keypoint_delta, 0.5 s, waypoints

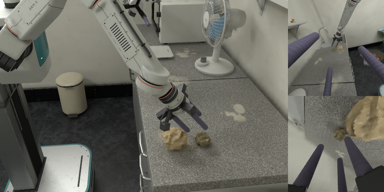R 180 560 662, 64 77 7, -76 64 -8, 64. L -15 331 1148, 20 7 -98, -98 8 -20, 116. Camera 657, 0 56 83, 100 0 0

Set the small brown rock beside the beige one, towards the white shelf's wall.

R479450498545449504479529498 L501500500499501500499501500
